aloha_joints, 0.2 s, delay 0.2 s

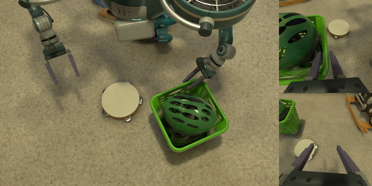R joints 74 93 -107 131 -123 26 16, 309 -243 348, 53 37 -77, 57 -82 0, 80. L joints -45 25 25 113 -104 64 -78, 179 247 224, 38 -52 -77, -81 -59 0, 28. Torso joints 17. Camera 726 217 1344, -38 -14 -92, -23 97 -5
[-0.778, 0.441, 0.429, 1.966, -1.814, 1.116, -1.369, 0.35, 1.283, 1.631, -1.864, 2.281, -2.154, 0.446, 0.271, 1.00, 0.017]

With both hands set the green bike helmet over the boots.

[-0.765, 0.439, 0.416, 1.947, -1.823, 1.107, -1.376, 0.09, 1.284, 1.629, -1.863, 2.279, -2.152, 0.446, 0.270, 1.00, 0.016]
